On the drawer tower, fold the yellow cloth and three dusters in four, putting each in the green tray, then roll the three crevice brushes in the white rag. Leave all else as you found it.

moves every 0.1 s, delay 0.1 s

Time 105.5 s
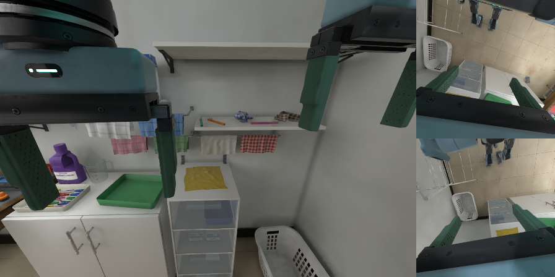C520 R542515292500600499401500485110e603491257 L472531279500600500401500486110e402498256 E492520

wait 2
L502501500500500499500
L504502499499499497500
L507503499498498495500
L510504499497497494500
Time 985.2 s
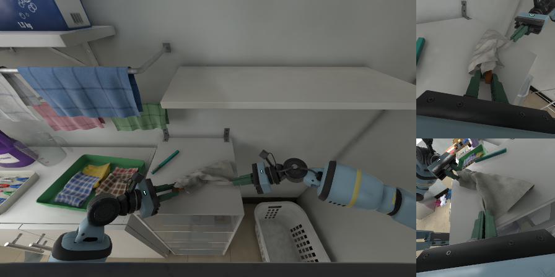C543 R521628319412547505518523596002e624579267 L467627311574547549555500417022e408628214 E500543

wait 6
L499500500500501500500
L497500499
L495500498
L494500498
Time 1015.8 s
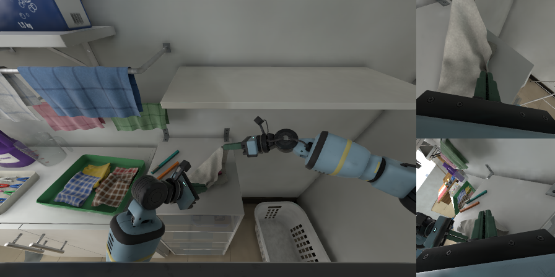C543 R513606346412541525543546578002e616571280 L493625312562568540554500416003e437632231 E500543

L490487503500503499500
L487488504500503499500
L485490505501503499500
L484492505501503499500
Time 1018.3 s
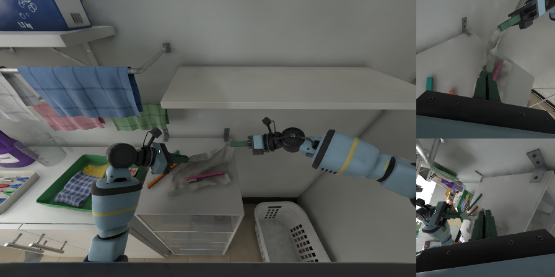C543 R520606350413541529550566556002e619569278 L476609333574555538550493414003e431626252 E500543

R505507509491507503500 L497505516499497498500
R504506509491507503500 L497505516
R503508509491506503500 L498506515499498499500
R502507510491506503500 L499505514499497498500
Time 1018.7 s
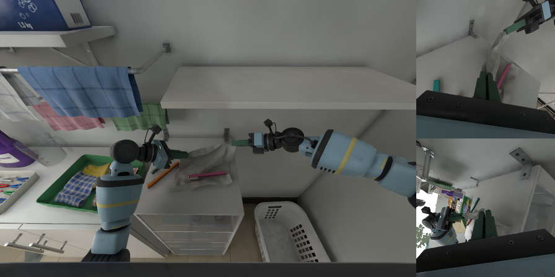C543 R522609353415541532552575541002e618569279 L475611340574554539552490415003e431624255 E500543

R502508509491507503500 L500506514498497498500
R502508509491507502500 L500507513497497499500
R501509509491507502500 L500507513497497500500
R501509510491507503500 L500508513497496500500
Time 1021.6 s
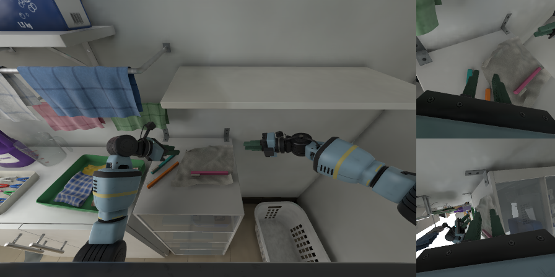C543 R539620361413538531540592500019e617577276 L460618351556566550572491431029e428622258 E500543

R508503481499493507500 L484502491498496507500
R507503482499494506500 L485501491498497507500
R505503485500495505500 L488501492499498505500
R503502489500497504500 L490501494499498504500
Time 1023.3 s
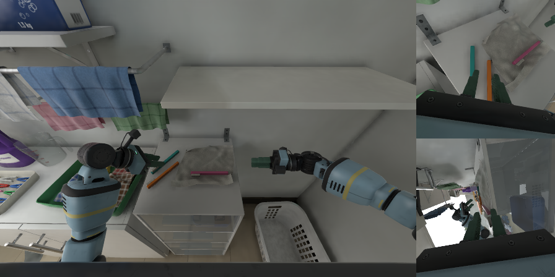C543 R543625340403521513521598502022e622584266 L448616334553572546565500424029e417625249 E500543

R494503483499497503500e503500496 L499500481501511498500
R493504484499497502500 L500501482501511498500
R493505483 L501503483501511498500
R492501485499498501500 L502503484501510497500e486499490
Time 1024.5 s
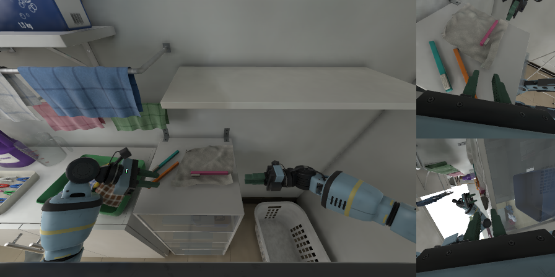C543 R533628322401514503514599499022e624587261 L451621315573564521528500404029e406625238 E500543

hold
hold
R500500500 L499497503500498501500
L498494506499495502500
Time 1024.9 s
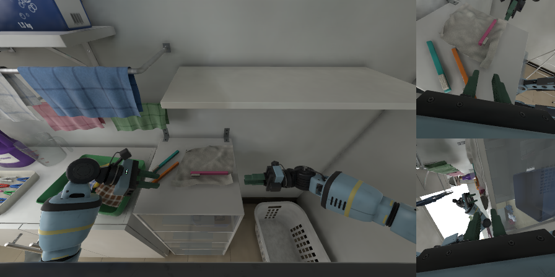C543 R533628322401514503514599499022e624587261 L451621315574564521527500404029e405625238 E500543

L496492510499493503500
L495492513499491503500
L495492515498489504500
L496494516498488504500
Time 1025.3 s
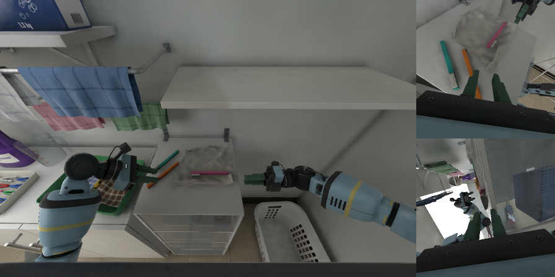C543 R533628322401514503514599499022e624587261 L449618320568567528538500408029e405624241 E500543

L497495518498488504500
L497497518498488504500
L498498518498488504500
L499500519498488504500
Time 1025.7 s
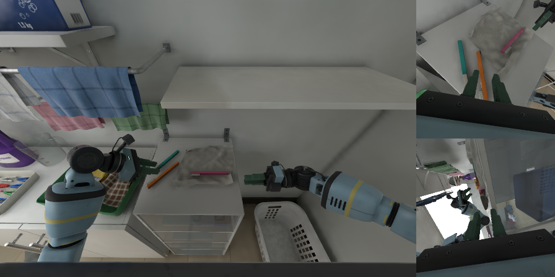C543 R533628322401514503514599499022e624587261 L447616327558572537554499416029e406622246 E500543

L500502520498487504500
L500504522498487503500
L501508523498487502500
L501512523498488502500
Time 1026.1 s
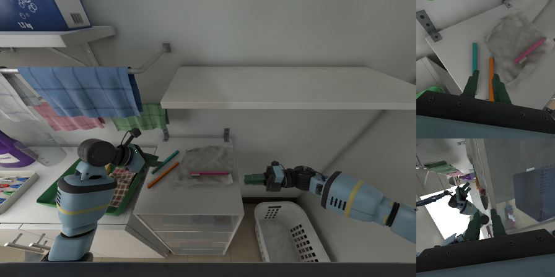C543 R533628322401514503514599499022e624587261 L447617336547576545569500428029e409622252 E500543

L502515520498488503500
L502516517498488503500e519504504
L502518512499492501500e523506499
L503518507e516506495
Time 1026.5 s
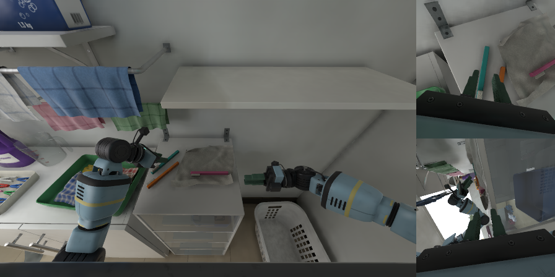C543 R533628322401514503514599499022e624587261 L448623345536579549580500441029e415622255 E500543

L502517503
L501514501
L501508500
hold
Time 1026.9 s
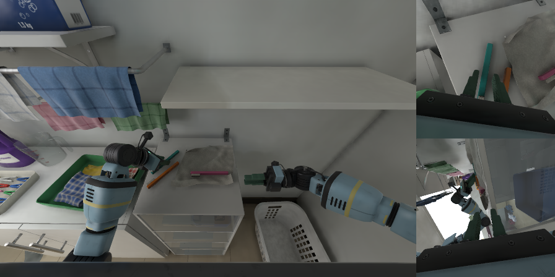C543 R533628322401514503514599499022e624587261 L448630346536579550581500441029e420624253 E500543

hold
hold
L500500500500500500471
hold
hold
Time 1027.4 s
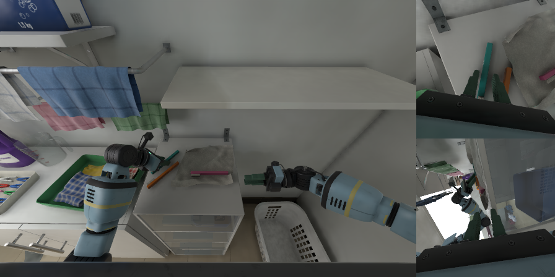C543 R533628322401514503514599499022e624587261 L449630346536579550581500441021e420624252 E500543

hold
hold
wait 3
L500493500
L500486500
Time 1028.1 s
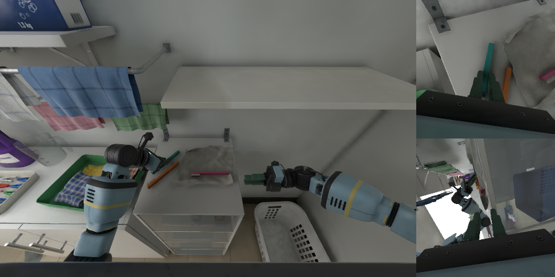C543 R533628322401514503514599499022e624587261 L449630346536579550581500441013e420624252 E500543

L501484500500502500500
L502487500500505500500
L505490499500509500500
L510493497500513500500
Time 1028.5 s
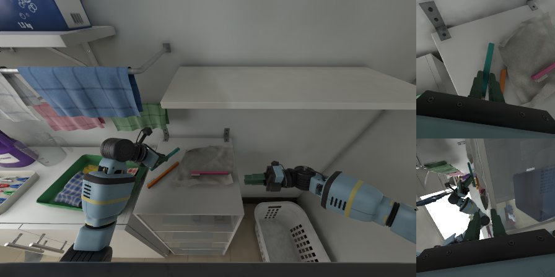C543 R533628322401514503514599499022e624587261 L449624346538579548578500438013e419623256 E500543

L516495496500514500500
L519496495500514500500
L523496494500514500500
L525496494500514500500
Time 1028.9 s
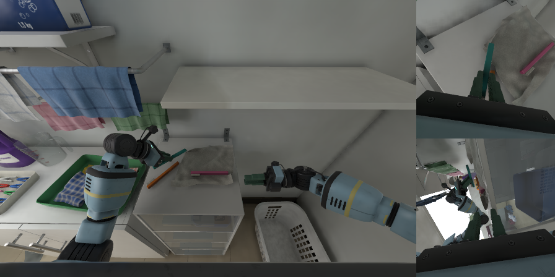C543 R533628322401514503514599499022e624587261 L456622344547579539564500423013e419621259 E500543

L528498494500514500500
L528498494500514500500
L528499494500515500500
L528500494500515500500e506494510
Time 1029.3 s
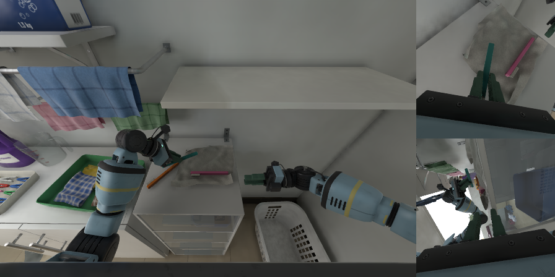C543 R533628322401514503514599499022e624587261 L468621342554579528546500411013e422619263 E500543

L529500495500514500500e507494510
L530501495500513500500
L532503495500513499500
L534504495500513500500
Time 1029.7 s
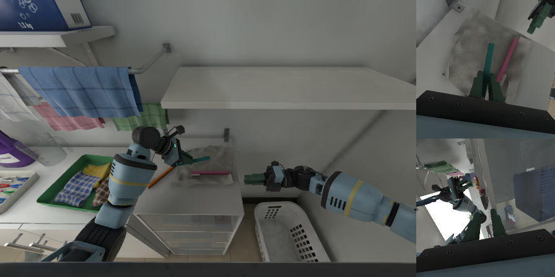C543 R533628322401514503514599499022e624587261 L481621340559579516526500403013e426616268 E500543

L533505495500513500500
L530507496500513500500
L523509497500511500500
L516511498500508500500
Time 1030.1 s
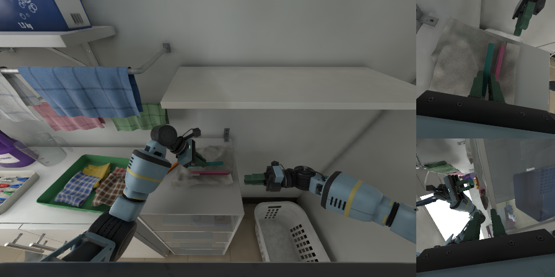C543 R533628322401514503514599499022e624587261 L494624338561579504507500400013e433614272 E500543

L509513498500504500500
L505514499
L502509499
L501503500
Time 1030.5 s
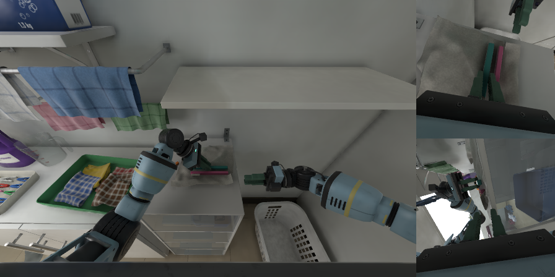C543 R533628322401514503514599499022e624587261 L498630337561579501501500400013e435614272 E500543

hold
hold
L499500500500500500510
L499500500500500500507
L500500500
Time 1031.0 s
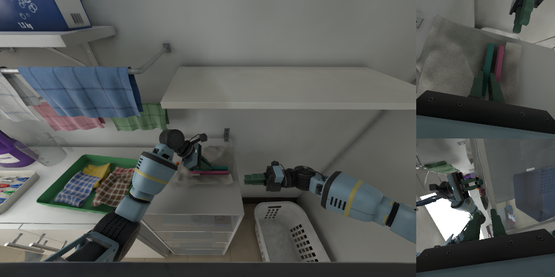C543 R533628322401514503514599499022e624587261 L498630337561579501502500400014e435614272 E500543

hold
hold
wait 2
L500497500500501499500
L498488500
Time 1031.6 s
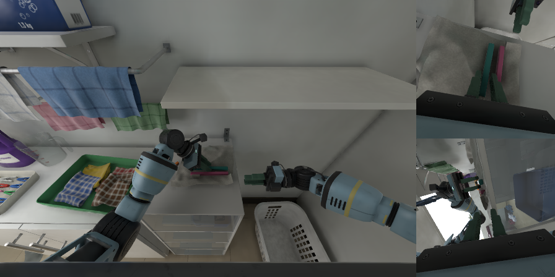C543 R533628322401514503514599499022e624587261 L498630337561579501502500400020e435614272 E500543

L495480500500499500500
L490481499500493500500
L484488498500488499503
L478491497500487499500
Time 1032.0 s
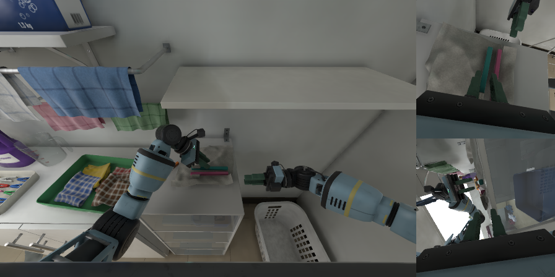C543 R533628322401514503514599499022e624587261 L496623337562579503505500400020e434613273 E500543

L473492497501487499503
L470494496500486499500
L468495495500486499500
L467496495500486499500
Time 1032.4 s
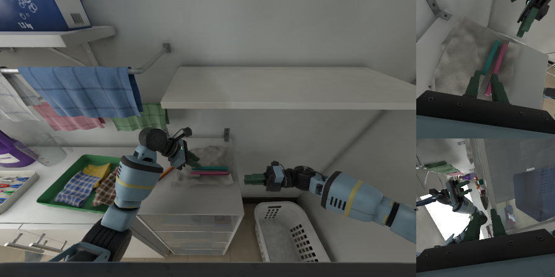C543 R533628322401514503514599499022e624587261 L485620336561578516525501403024e429618266 E500543

L467497494500486499500e482508482
L469499495500487499503
L471500495500487499500
L474502495500486500500
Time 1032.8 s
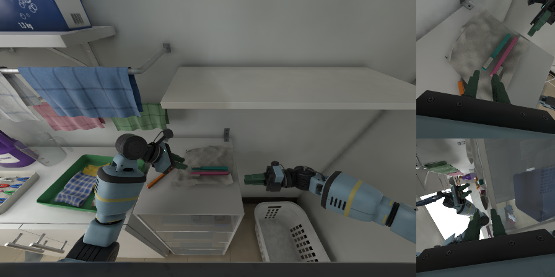C543 R533628322401514503514599499022e624587261 L471618333557577529545500411027e422622258 E500543

L475503495500486500500
L476505496500487500500
L476506495500487500500
L477507495500487500500
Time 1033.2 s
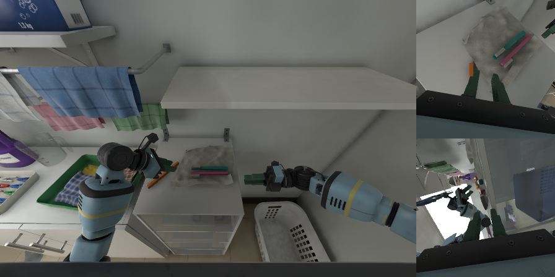C543 R533628322401514503514599499022e624587261 L460620331551576540562500422027e419625250 E500543

L480508496500488500500
L484507497500490500500
L488506497499493501500
L494503498500496501500
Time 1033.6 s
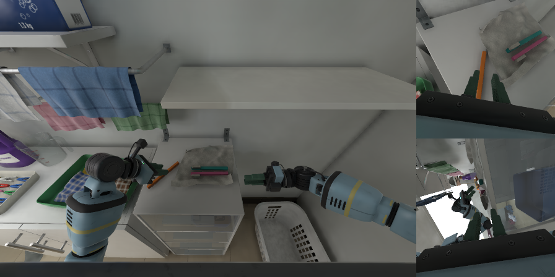C543 R533628322401514503514599499022e624587261 L451623329543576549575500434027e418627242 E500543

L498501500500499500500
hold
hold
L501505501
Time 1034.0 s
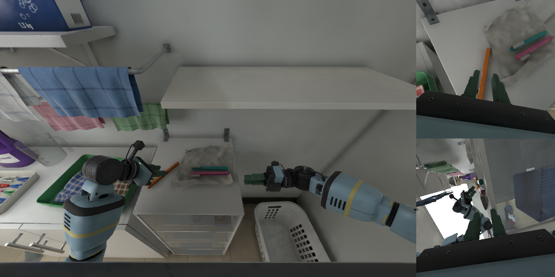C543 R533628322401514503514599499022e624587261 L450623329541576550577500436027e418628241 E500543

L501510501500499500500
L501512501
L501510502501499499500
L501510502
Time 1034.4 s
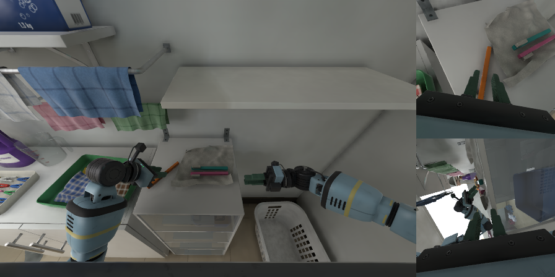C543 R533628322401514503514599499022e624587261 L450627329541577550577500437027e419628239 E500543

L501511502
L501507501
hold
hold
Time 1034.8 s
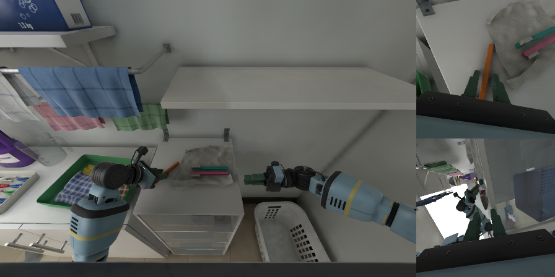C543 R533628322401514503514599499022e624587261 L450631330541576551578500437027e420629237 E500543

L500499500500500500473
hold
hold
hold
hold
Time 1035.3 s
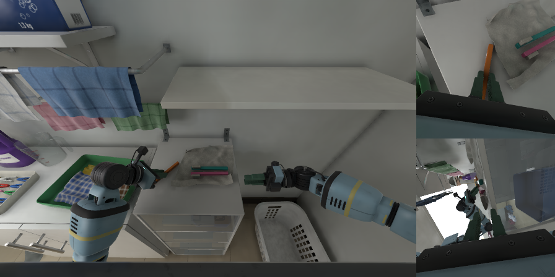C543 R533628322401514503514599499022e624587261 L450630330541576551578500437011e420629237 E500543

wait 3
L500494500
L500487500501500500500
L500484501501501500500e495497509
L502485501500504500500
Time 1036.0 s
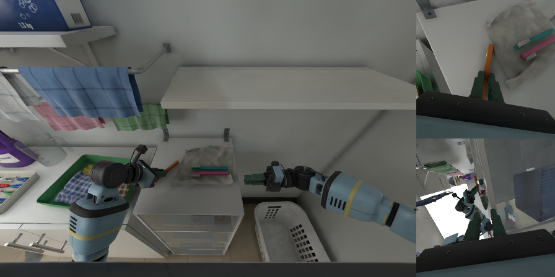C543 R533628322401514503514599499022e624587261 L450628330541575551578500437011e420629238 E500543

L506488502500509499500
L510491504500512500500
L514494507500513500500
L519494508500514500500
